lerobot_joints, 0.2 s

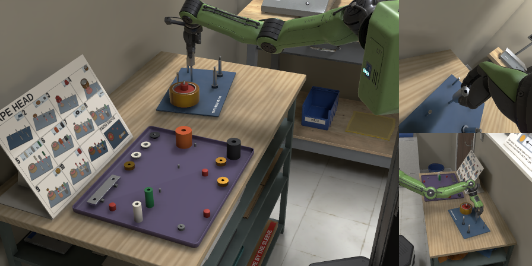R joints 44 51 51 -92 68, 466 -692 128, 0 0 -100, -22 -97 0, 20, tips 15 28 124, 23 63 125, 7 63 125, -10 43 55. Torso joints 687. Base. Camera 741 1077 918, -14 -83 -54, -98 18 -2
{"j1.pos": 43.7, "j2.pos": 50.6, "j3.pos": 51.4, "j4.pos": -91.8, "j5.pos": 67.8, "grip.pos": 21, "thumb_x.pos": 15.4, "thumb_y.pos": 27.7, "thumb_z.pos": 124.1, "index_x.pos": 23.5, "index_y.pos": 62.9, "index_z.pos": 125.3, "middle_x.pos": 6.5, "middle_y.pos": 62.6, "middle_z.pos": 125.1, "ring_x.pos": -9.9, "ring_y.pos": 42.8, "ring_z.pos": 55.3, "t1.pos": 687.5, "forward.pos": 0.0, "left.pos": 0.0, "turn_left.pos": 0.0}

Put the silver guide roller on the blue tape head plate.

{"j1.pos": 43.2, "j2.pos": 50.6, "j3.pos": 51.6, "j4.pos": -92.1, "j5.pos": 69.6, "grip.pos": 5, "thumb_x.pos": 17.8, "thumb_y.pos": 46.0, "thumb_z.pos": 117.9, "index_x.pos": 21.5, "index_y.pos": 52.1, "index_z.pos": 122.0, "middle_x.pos": 6.3, "middle_y.pos": 54.3, "middle_z.pos": 121.8, "ring_x.pos": -9.8, "ring_y.pos": 42.5, "ring_z.pos": 55.6, "t1.pos": 687.5, "forward.pos": 0.0, "left.pos": 0.0, "turn_left.pos": 0.0}
